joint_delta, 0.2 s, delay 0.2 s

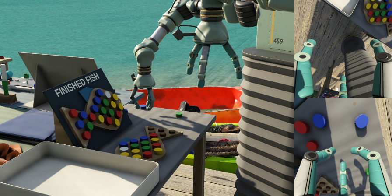R joints 63 95 -106 93 -104 54 13, 236 -623 46, 0 0 -100, -87 50 0, 44, tips 0 -30 147, 27 15 147, -26 15 146. L joints 101 13 -86 97 -118 116 -43, 452 -7 339, 0 0 -100, 0 -100 0, 142, tips 0 82 147, 71 -41 147, -71 -41 147. Torso joints 475. Base. Camera 1198 739 601, -56 -78 -30, -81 58 -1

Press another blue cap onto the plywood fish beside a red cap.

R546500391326697457257501t500500500i500500500m500501500 L495500503500494504498500 T502 B500500500
